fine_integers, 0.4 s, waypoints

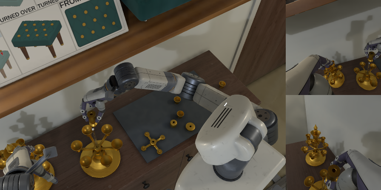R 522 120 341, -22 37 -90, 87 50 -1, 20, tips 15 28 124, 24 62 125, 6 64 125, -10 42 56, -22 42 51. L 400 361 521, 0 -34 -94, -100 0 0, 96, tips 15 12 123, 21 -106 124, 4 -106 125, -13 -107 122, -28 -104 102. Base. Camera -28 391 1351, 41 -39 -83, -68 -73 1
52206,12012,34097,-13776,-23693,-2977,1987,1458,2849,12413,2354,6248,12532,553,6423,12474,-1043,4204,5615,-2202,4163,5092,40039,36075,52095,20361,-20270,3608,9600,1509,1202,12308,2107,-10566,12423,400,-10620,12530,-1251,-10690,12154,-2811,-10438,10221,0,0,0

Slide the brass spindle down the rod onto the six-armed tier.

51362,13219,33202,-13865,-23832,-2763,525,1809,5521,11430,2121,4781,12022,542,5180,11963,-1064,4226,5601,-2147,4122,5118,40022,36112,52095,20360,-20272,3616,9600,1509,1202,12308,2107,-10566,12423,400,-10619,12530,-1251,-10691,12154,-2811,-10437,10222,1,6,1
